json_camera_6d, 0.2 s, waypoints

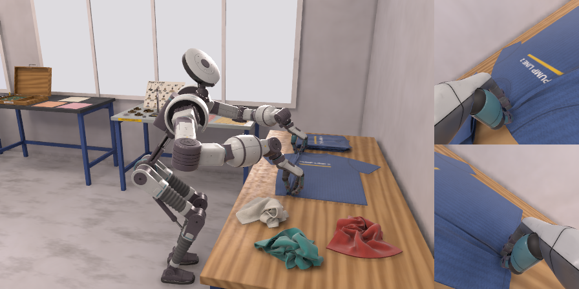R 369 225 1765, 0 95 32, 96 8 -25, 0, tips 22 43 154, 30 63 155, 7 64 155. L 525 45 2318, 0 95 31, -97 -8 25, 1, tips 22 -43 154, 30 -66 155, 4 -64 155. Base. Camera 1587, 0 -95 -31
{"right": {"position": [0.369, 0.225, 1.765], "rotation": [0.263, -0.304, 0.916, 0.965, 0.081, -0.250], "gripper": 0.000, "thumb": [0.022, 0.043, 0.154], "index": [0.030, 0.063, 0.155], "middle": [0.007, 0.064, 0.155]}, "left": {"position": [0.525, 0.045, 2.318], "rotation": [-0.261, 0.297, -0.919, -0.965, -0.077, 0.249], "gripper": 0.001, "thumb": [0.022, -0.043, 0.154], "index": [0.030, -0.066, 0.155], "middle": [0.004, -0.064, 0.155]}, "base": [0.000, 0.000, 0.000]}

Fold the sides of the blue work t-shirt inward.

{"right": {"position": [0.369, 0.225, 1.764], "rotation": [0.263, -0.303, 0.916, 0.965, 0.083, -0.249], "gripper": 0.000, "thumb": [0.026, 0.082, 0.137], "index": [0.028, 0.038, 0.143], "middle": [0.007, 0.053, 0.149]}, "left": {"position": [0.526, 0.044, 2.319], "rotation": [-0.258, 0.299, -0.919, -0.966, -0.079, 0.246], "gripper": 0.000, "thumb": [0.026, -0.082, 0.137], "index": [0.028, -0.041, 0.143], "middle": [0.006, -0.052, 0.148]}, "base": [0.000, 0.000, 0.000]}
